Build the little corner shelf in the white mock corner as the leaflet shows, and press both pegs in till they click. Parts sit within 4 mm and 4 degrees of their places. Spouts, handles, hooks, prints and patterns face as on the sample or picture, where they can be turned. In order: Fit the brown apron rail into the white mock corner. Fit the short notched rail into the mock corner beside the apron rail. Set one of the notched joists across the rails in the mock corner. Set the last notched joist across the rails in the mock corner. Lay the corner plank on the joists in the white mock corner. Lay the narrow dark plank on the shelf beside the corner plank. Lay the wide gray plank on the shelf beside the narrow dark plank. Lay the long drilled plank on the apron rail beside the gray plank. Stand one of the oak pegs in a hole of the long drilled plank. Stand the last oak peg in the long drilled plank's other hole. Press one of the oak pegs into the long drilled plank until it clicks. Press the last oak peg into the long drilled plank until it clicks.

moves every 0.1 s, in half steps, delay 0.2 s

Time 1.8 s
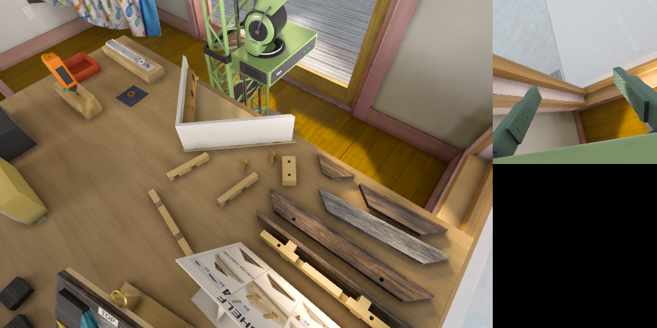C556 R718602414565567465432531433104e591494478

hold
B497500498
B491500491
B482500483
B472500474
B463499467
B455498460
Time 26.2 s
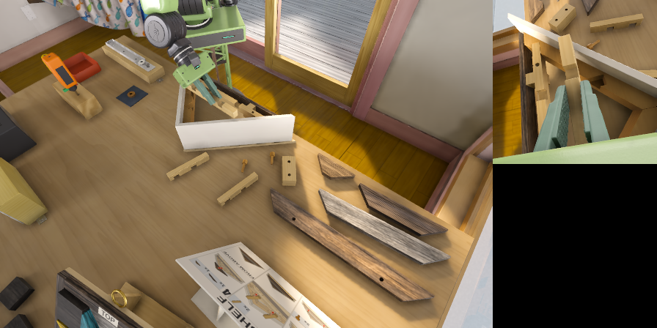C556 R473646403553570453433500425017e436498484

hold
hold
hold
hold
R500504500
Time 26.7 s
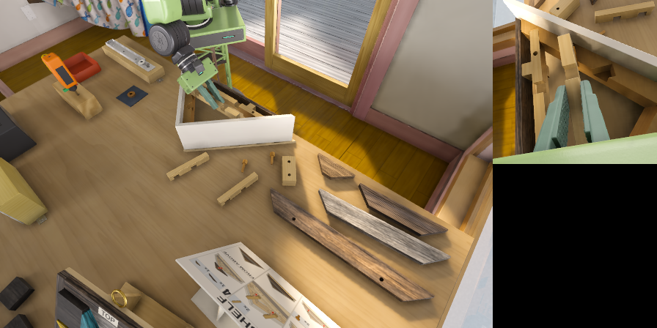C556 R474651404554571454434500425017e436500480

R500510500498500501500
R500512500
R500510500
R498512501
R500512500
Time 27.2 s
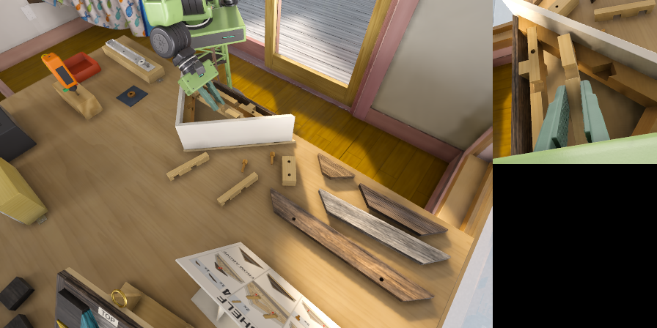C556 R474653404553570453434499425017e437501478

R500512500
R500510500
R500510500
R500510500
R500512500
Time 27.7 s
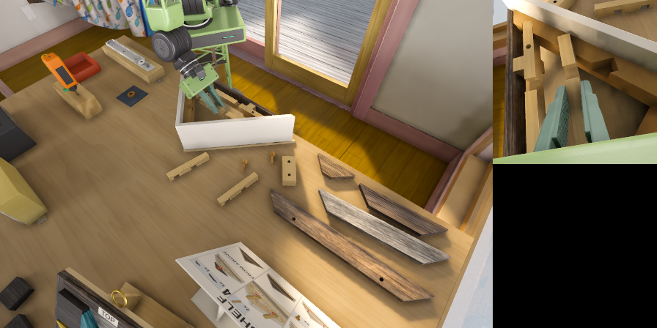C556 R474656404553571453434499425017e437503476

R500510500500500500510
R500506500500500500509
hold
hold
hold
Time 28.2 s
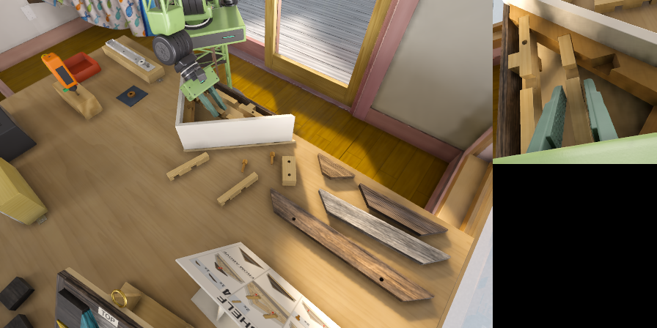C556 R474659404553571453434499425026e437505473

hold
R500482500
R500460500500498500500
R503436503499490498500
R504426502500480497500
R508434491502472499500
R509452477500466500500
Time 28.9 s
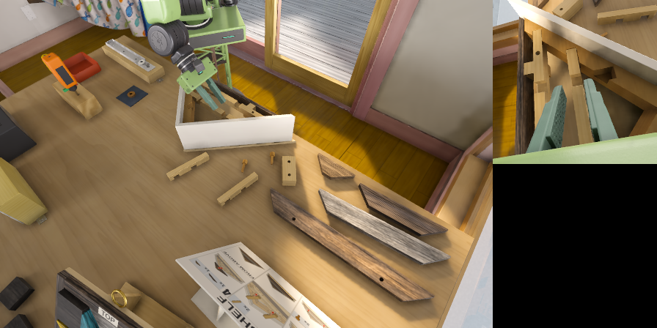C556 R474648404556570456439500421026e436500480

R511480454500464497500
R513500434500462497518
R516514423500462497500
R516514423500462497500
R515512425500462497500
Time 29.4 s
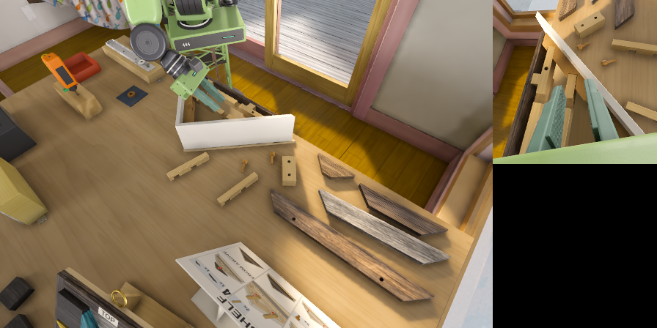C556 R477641393568569477468500405031e432502478

R513514423500464497500
R513512423499464496500
R513512423499464496500
R513514423499464498500
R515514425499464498500
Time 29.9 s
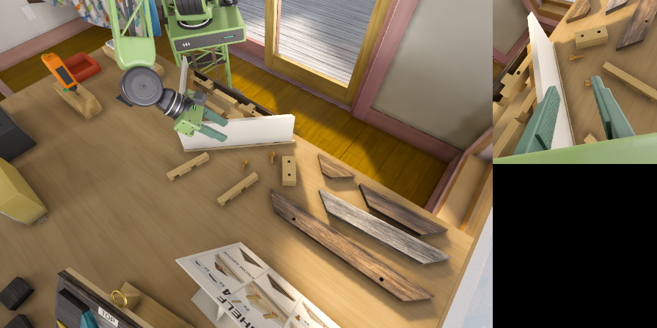C556 R481644371573568504504501400044e432520456

R513514426499464496500
R512516427499464496500
R509524437500464497500
R509534448500464497500
R504546465500466497500
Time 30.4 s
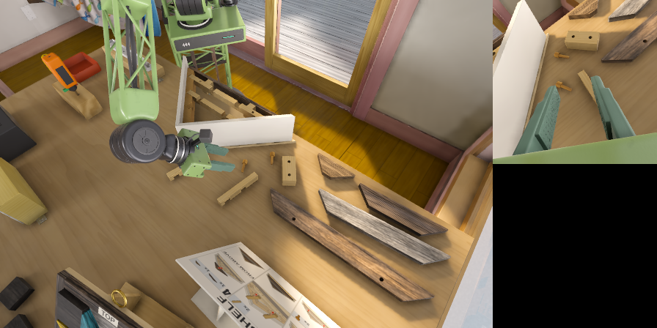C556 R484648351569567529538501408044e435545435

R503550482500470497500
R502544493499478496500
R500532500500486497500
R498516501500492500500
R501506502
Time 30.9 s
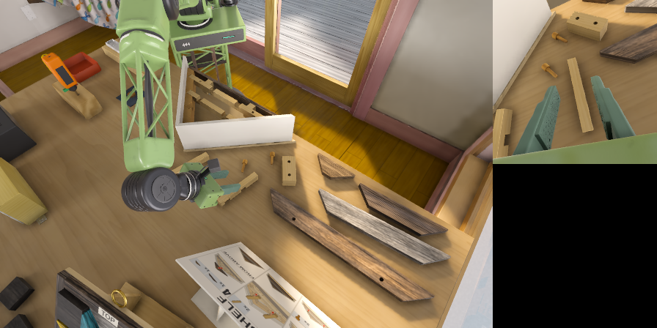C556 R484660344560565547562500422044e439571421

hold
hold
R504512502500500500488
R507526505
R508536506
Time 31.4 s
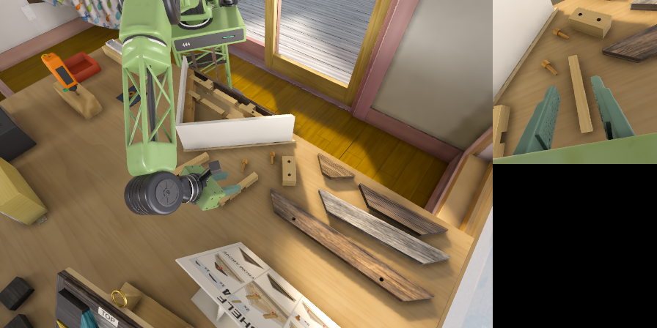C556 R485661345558566548564500423044e440573420

R508538506
R507536505
R504532502
R500526500
R500524500
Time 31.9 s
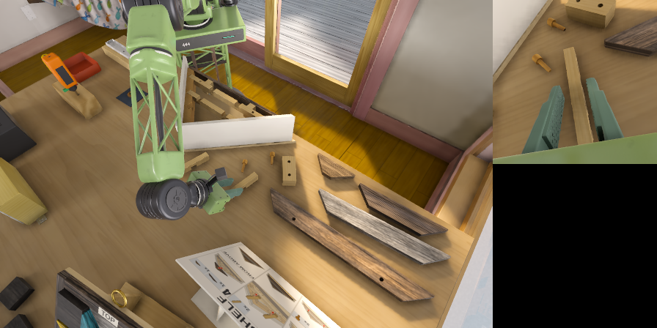C556 R487671346558565548564500423032e441577418

hold
R500504500
R500498500502502499476
R500500500
R498500501500500500500
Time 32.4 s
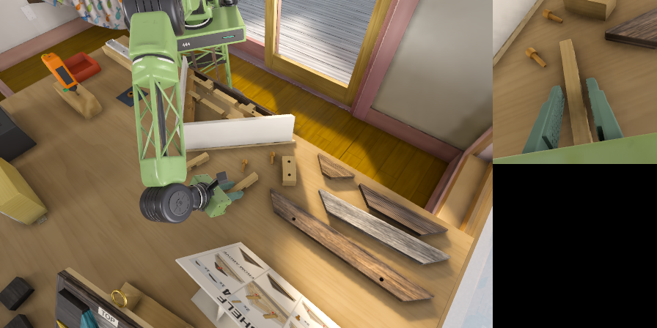C556 R487675346558565548564500423032e442579417

hold
R500500500
hold
hold
hold
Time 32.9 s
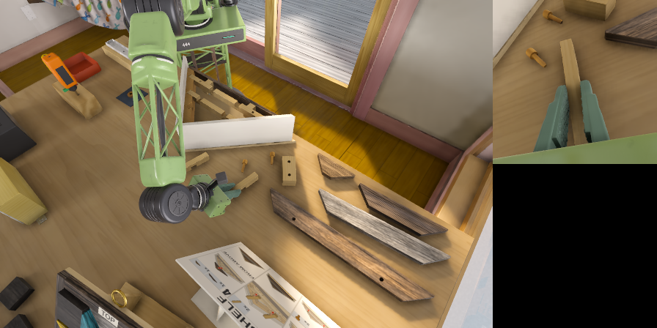C556 R487675346559565548563500423017e441579417

R500482500497502500500
R502462499496506501500
R502450496495520504500
R505452490497538505500
R504448492500550506500
R502450496501554507500
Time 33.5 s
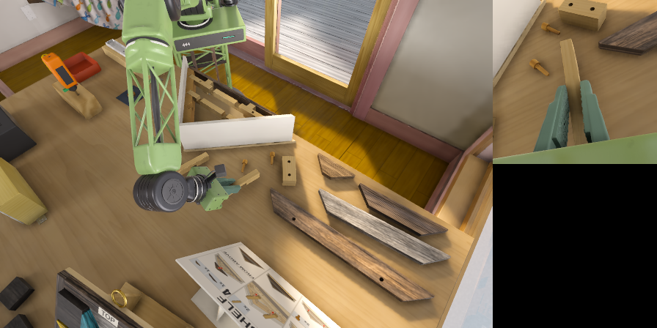C556 R487667345563567540554499416017e441571420

R501456502504554507500
R502460509504554507500
R500466516506554508500
R498470523508554506500
R498476528509554508500
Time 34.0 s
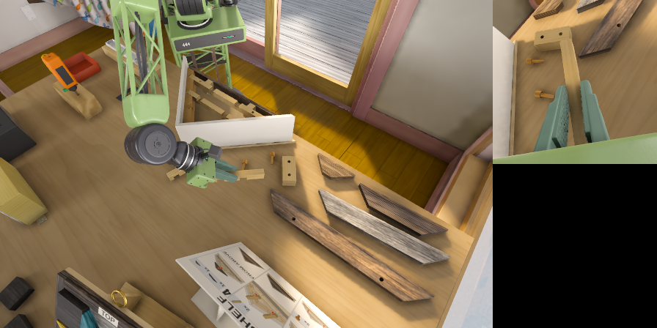C556 R488655346570571507506504400017e438546435

R497480537509552508500
R498482541509552508500
R496486545511554507500
R496486548511554507500
R493486548509552508500
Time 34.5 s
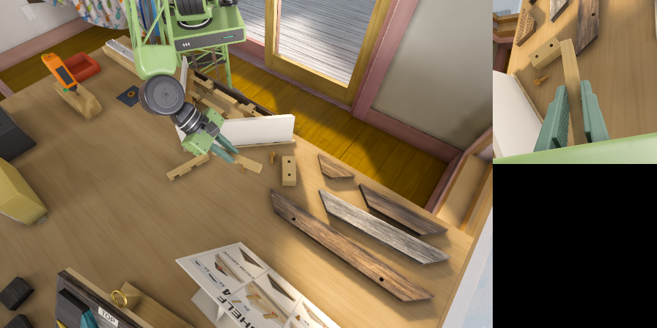C556 R487649355561576478455511411017e440525452

R494486549508552509500
R493486551505554509500
R493486551505554509500
R491486552504554507500
R493484553501554507500
